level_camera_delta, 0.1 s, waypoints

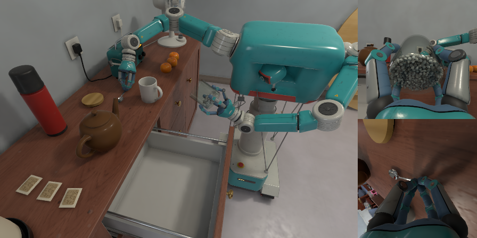R -269 527 822, -16 82 -55, 76 46 46, 0, tips 0 -6 125, 9 0 125, 0 8 125, -8 0 125. L 114 495 692, -82 -52 24, 56 -65 52, 81, tips 0 47 123, 50 0 123, 0 -48 123, -46 0 123. Camera 770, -1 67 74, 100 2 0

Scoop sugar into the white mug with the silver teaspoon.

R502467496500500500500t500507497i491500495m500492495r510500495 L500500500500500500485t500473494i460500490m500540488r539500487
